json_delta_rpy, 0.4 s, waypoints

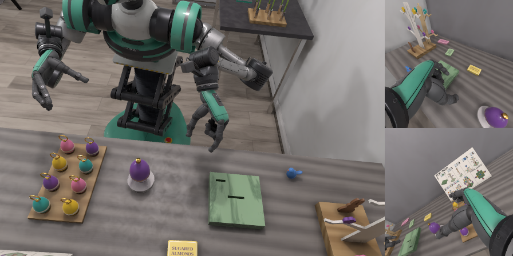R 537 -32 250, 36 87 -33, 93 -37 2, 96, tips 15 -12 123, 21 106 124, 4 106 125, -13 107 122, -28 104 102. L 558 351 189, 51 -25 -82, -44 -90 0, 40, tips 15 -9 124, 15 -85 125, 7 -44 74, -10 -40 66, -21 -39 59. Camera 979 367 750, -63 -7 -77, -21 97 9

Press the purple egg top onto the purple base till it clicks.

{"done": true}
